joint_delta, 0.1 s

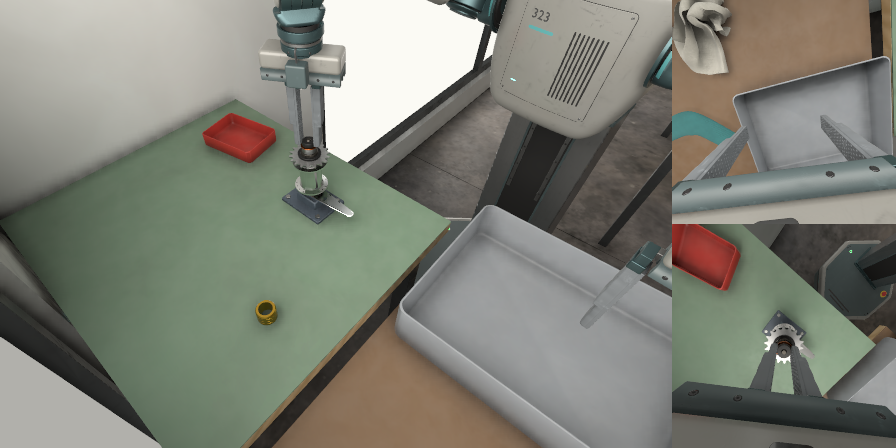R joints 118 42 -110 108 -71 83 26, 566 -221 1021, 0 0 -100, -59 81 0, 24. L joints 106 61 -92 110 -78 98 -130, 542 365 1022, 0 0 -100, 0 -100 0, 128. Torso joints 646. Base. Camera 927 256 1459, -44 -49 -75, -74 67 -1

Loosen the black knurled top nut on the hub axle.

R476507534500487523139476 B500500500
